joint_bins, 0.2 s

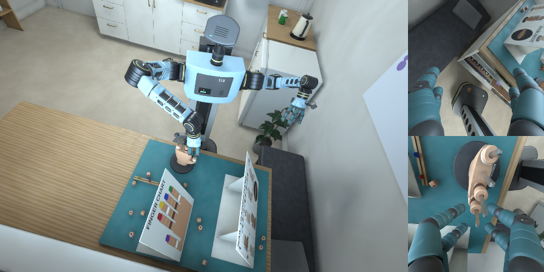R joints 123 30 -121 103 -59 65 64, 447 -74 180, -3 15 -99, -100 9 4, 32, tips 19 -24 131, 19 24 131, -19 22 131, -19 -22 131. L joints 126 142 -84 134 -78 101 -62, 245 467 250, 50 -13 -85, 43 -82 38, 112, tips 19 66 131, 19 -66 131, -19 -66 131, -19 66 131. Torso joints 699. Base. Camera 1022 -163 1051, -60 12 -79, 0 99 15

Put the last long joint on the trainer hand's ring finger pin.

129 128 129 127 129 130 127 72 128 128 128 128 128 128 128 128 128 128 128 128 128 128 128 128 128 128 128 255 128 128 128 128 128 128 128 128 128 128 128 128 128 128 128 128
